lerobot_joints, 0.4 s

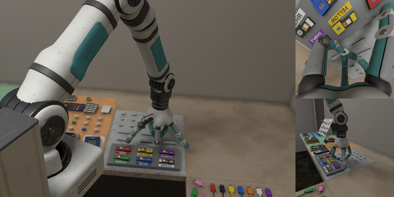R joints 10 46 106 1 28 -31, 563 -82 29, 1 0 -100, 93 36 1, 19, tips 0 -17 133, 105 -34 135, 11 14 133, -10 14 133, -109 -35 133. Torso joints 736. Base. Camera -356 -451 822, 77 35 -53, 44 -90 4
{"j1.pos": 9.5, "j2.pos": 45.8, "j3.pos": 105.8, "j4.pos": 0.8, "j5.pos": 28.0, "j6.pos": -31.3, "grip.pos": 12, "thumb_x.pos": 0.0, "thumb_y.pos": -17.3, "thumb_z.pos": 132.9, "index_x.pos": 105.5, "index_y.pos": -34.3, "index_z.pos": 135.1, "middle_x.pos": 10.8, "middle_y.pos": 14.0, "middle_z.pos": 132.7, "ring_x.pos": -10.5, "ring_y.pos": 14.4, "ring_z.pos": 132.7, "little_x.pos": -108.6, "little_y.pos": -35.4, "little_z.pos": 133.1, "t1.pos": 735.7, "forward.pos": 0.0, "left.pos": 0.0, "turn_left.pos": 0.0}

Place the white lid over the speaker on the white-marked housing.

{"j1.pos": 19.6, "j2.pos": 43.3, "j3.pos": 113.2, "j4.pos": 0.0, "j5.pos": 23.3, "j6.pos": -41.5, "grip.pos": 10, "thumb_x.pos": 0.0, "thumb_y.pos": -15.5, "thumb_z.pos": 131.8, "index_x.pos": 104.7, "index_y.pos": -34.4, "index_z.pos": 135.2, "middle_x.pos": 9.4, "middle_y.pos": 13.1, "middle_z.pos": 131.8, "ring_x.pos": -9.3, "ring_y.pos": 12.7, "ring_z.pos": 132.4, "little_x.pos": -109.0, "little_y.pos": -35.6, "little_z.pos": 132.9, "t1.pos": 735.7, "forward.pos": 0.0, "left.pos": -0.1, "turn_left.pos": 0.0}
